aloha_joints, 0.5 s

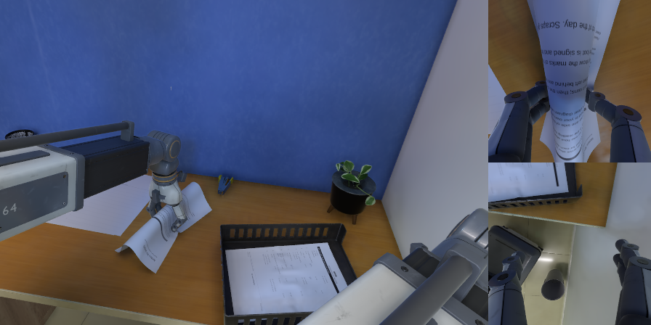R joints 19 89 21 7 -77 33, 527 -304 182, 24 4 -97, 59 -80 12, 126, tips 0 -75 146, 12 74 147, -12 74 147. L joints 12 74 156 0 -74 82, 591 286 22, -1 0 -100, 7 -100 0, 23, tips 0 23 143, 12 -17 145, -12 -17 145. Torso joints 624. Camera 131 -221 646, 73 44 -53, 56 -83 7
[0.209, 1.294, 0.156, -0.004, -1.298, 1.431, 0.18, 0.000, 0.023, 0.143, 0.012, -0.017, 0.145, -0.012, -0.017, 0.145, 0.330, 1.559, 0.021, 0.118, -1.338, 0.577, 1.00, 0.000, -0.075, 0.146, 0.012, 0.074, 0.147, -0.012, 0.074, 0.147, 0.624]

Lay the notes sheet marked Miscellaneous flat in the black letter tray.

[0.194, 1.401, 0.141, -0.004, -1.405, 1.446, 0.00, 0.000, 0.008, 0.140, 0.012, -0.004, 0.142, -0.012, -0.004, 0.142, 0.330, 1.559, 0.021, 0.118, -1.337, 0.577, 1.00, 0.000, -0.075, 0.146, 0.012, 0.074, 0.147, -0.012, 0.074, 0.147, 0.624]
